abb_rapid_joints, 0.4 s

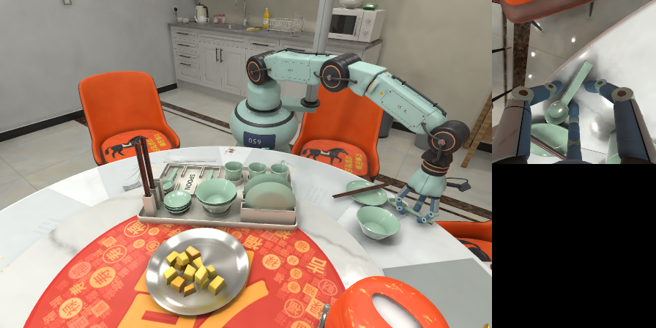R joints -48 68 37 -8 69 86, 437 525 15, 0 0 -100, 81 -58 0, 40, tips 0 -28 146, 24 14 147, -24 14 147. Torso joints 205. Base. Camera 1139 129 569, -83 -14 -54, -18 98 2
MoveAbsJ [-48.1,67.8,36.5,-8.3,68.7,86.5], vmax, fine, tool0;
g_MoveTo 39.9;
Set_thumb [0.0,-28.2,146.5];
Set_index [23.9,13.9,146.6];
Set_middle [-24.3,14.0,146.6];
Set_torso [205.4];
Set_base [0.0,0.0,0.0];

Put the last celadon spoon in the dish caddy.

MoveAbsJ [-48.1,68.1,36.3,-8.3,68.8,86.4], vmax, fine, tool0;
g_MoveTo 30.1;
Set_thumb [0.0,-23.2,146.5];
Set_index [19.9,10.9,146.6];
Set_middle [-20.2,12.0,146.5];
Set_base [-0.1,-0.1,0.0];
